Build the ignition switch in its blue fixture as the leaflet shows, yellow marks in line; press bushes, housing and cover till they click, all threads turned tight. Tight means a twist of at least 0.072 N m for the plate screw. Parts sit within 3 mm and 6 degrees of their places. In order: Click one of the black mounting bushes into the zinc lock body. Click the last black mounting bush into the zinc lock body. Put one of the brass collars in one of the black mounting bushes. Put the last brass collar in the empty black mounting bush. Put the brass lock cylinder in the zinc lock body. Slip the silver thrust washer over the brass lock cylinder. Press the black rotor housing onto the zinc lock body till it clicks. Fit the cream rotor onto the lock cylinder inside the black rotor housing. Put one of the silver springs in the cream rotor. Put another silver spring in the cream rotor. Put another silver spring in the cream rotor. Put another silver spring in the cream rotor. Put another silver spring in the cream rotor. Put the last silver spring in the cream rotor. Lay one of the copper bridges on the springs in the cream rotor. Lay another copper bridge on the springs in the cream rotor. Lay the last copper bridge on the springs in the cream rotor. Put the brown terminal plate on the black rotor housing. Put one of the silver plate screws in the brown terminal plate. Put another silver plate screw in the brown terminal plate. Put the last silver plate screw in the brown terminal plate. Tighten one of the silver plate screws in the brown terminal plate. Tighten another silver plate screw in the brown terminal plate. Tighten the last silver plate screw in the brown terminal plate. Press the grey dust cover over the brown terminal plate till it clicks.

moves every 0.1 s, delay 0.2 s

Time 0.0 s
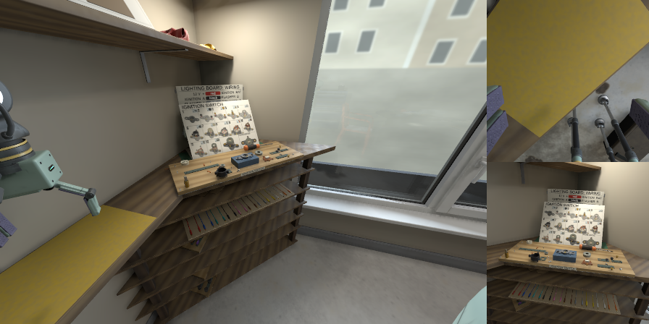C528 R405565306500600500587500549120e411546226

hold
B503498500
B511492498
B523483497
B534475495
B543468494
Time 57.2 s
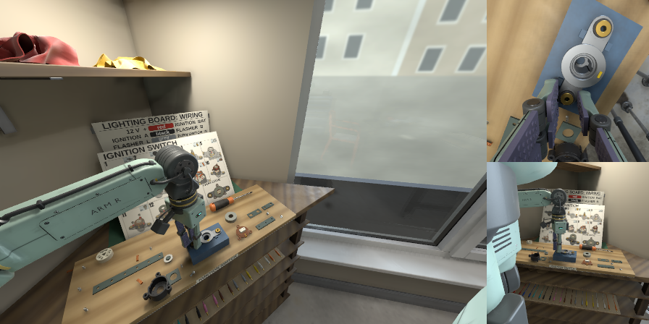C528 R464602324499600500587501450020e407554255

R500494500
R500493500499500499500
R500494500
R500496500
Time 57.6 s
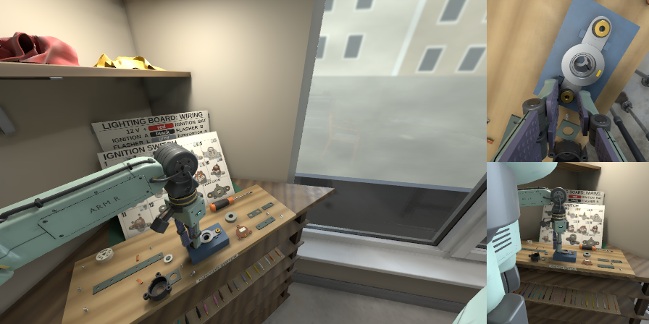C528 R464600324499600500586501450020e407553255

R501498500
hold
hold
R500496500
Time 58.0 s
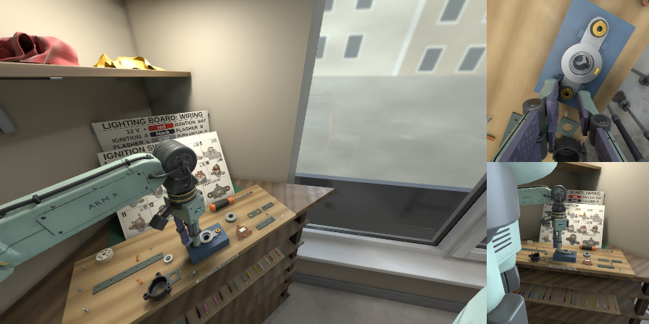C528 R464598324500600500586500450020e407553255

R498493499500499500510
R492493492500492500500
R483497482500484500500e498495469
R470499469500473500500e498495448
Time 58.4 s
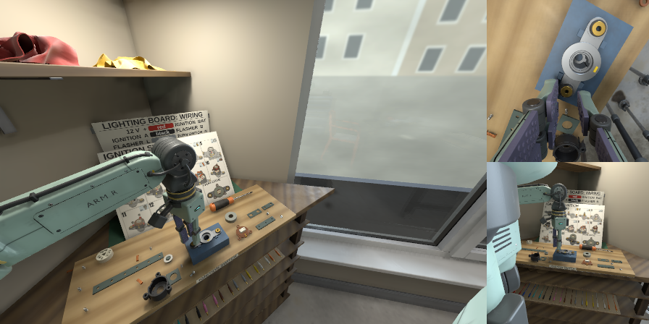C528 R463597324500600500587500451022e408552255

R460499459500463500500e501497432
R456499454500458500500e506499426
R455500452500458500500e512502426
R453500451499456500500e518502427
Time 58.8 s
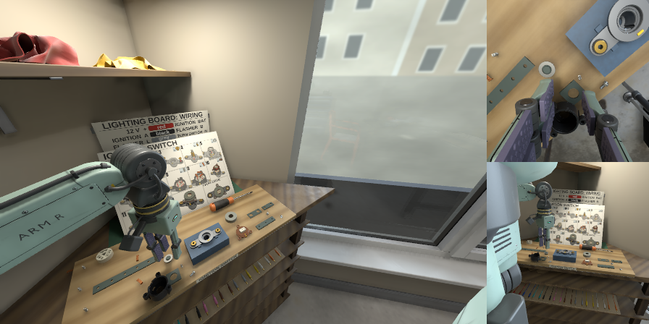C528 R450596311500600500600500491030e407551236

R454500453499457500500e524501434
R455500453499458500500e528500440
R457501455499460501500e529500448
R466501464499468501500e524500462
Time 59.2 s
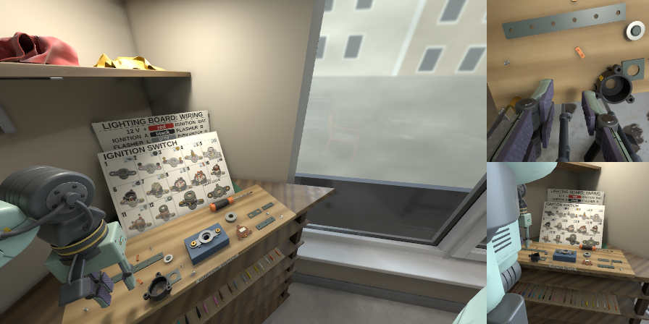C528 R432596291501600501586499550030e414552206

R475502475499477500500e517500477
R487501487499488500500e509499488
hold
R500500500500499501500
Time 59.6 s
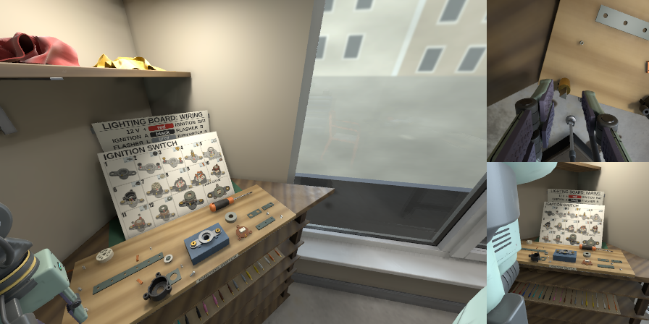C528 R419597277501600500559499581030e424552189

hold
hold
R499504501500498500492
R499508502500496500500
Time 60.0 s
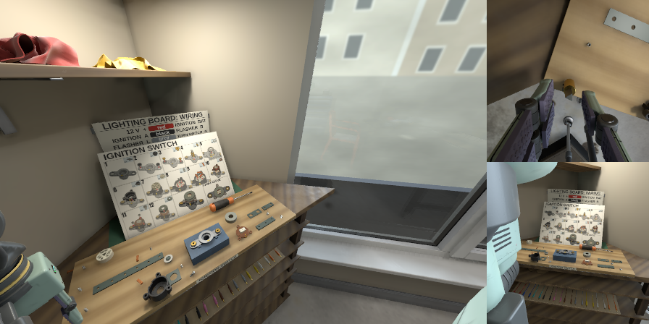C528 R419597277500600500557500582030e425552188

R500510502500496500500
R500509501
R500507500500499500500
R500505500
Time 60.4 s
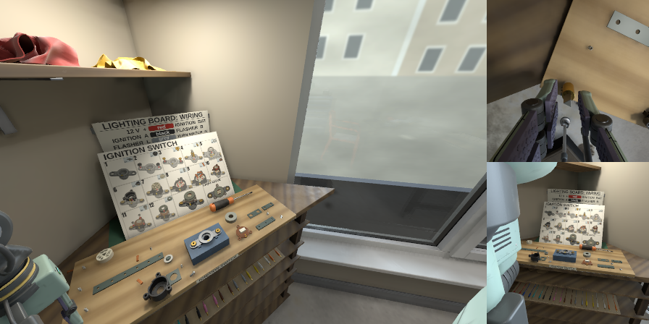C528 R418600277500600500553500585022e425553188

R500503500
R500502500
hold
hold
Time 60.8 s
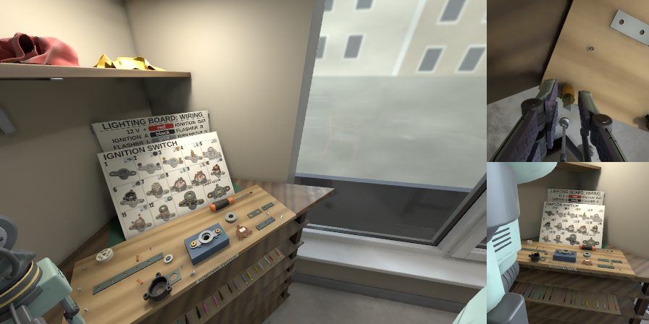C528 R418602277500600500553500585022e425554188

R500500500500500500484
hold
hold
hold
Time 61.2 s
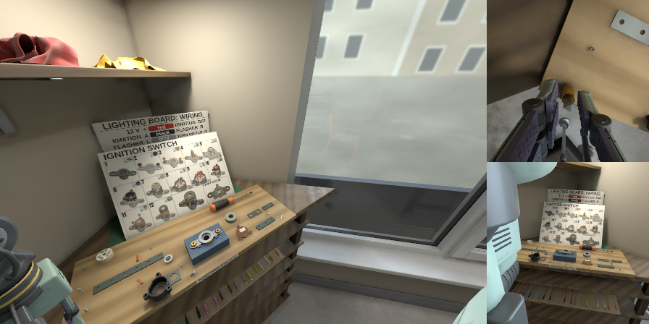C528 R418602277500600500553500585018e425554188

hold
hold
hold
hold
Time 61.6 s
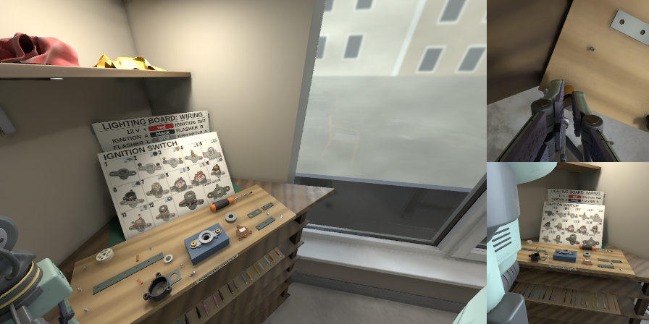C528 R418602277500600500553500585008e425554188

R500490500
R501480501500502500500
R507471507500511500500e498488510
R514469513500522500500e492491517
R522476521499534500500e484495526
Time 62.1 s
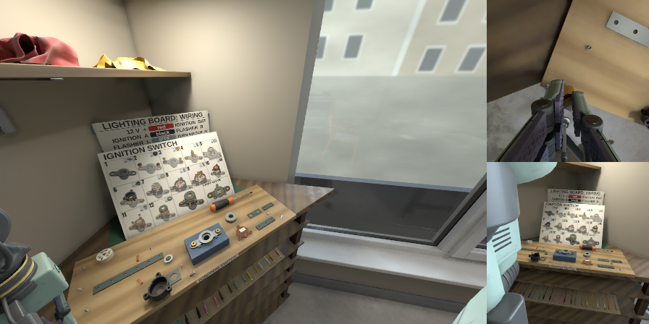C528 R419597278500600500555500584008e425553188

R526488525500541500500e478504532
R529496528500546500500e475509537
R530499528500547499500e475511541
R530500529500547499500e476511545
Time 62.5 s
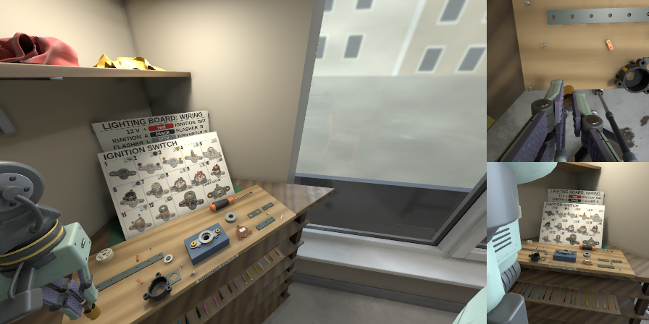C528 R428588286500600500588500547008e419551198

R530500529500548500500e483501543
R530500528500547500500e490494541
R530500528500547500500e491497545
R529500528500546500500e489506550
